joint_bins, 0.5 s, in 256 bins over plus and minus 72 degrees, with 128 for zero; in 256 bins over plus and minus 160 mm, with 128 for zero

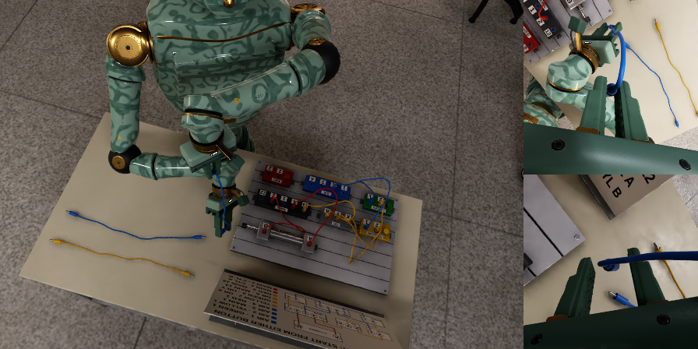R joints 45 19 -70 107 43 -118 65, 486 -78 922, 65 -14 -75, 48 -69 54, 35. L joints 127 -9 -98 66 155 -113 129, 440 -94 1248, 11 4 -99, 33 -94 0, 10. Torso joints 388. Base. Camera 830 -143 2083, -39 17 -90, 23 97 9

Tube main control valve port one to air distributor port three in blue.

128 128 128 128 128 128 128 0 128 128 128 128 128 128 128 2 128 128 128 128
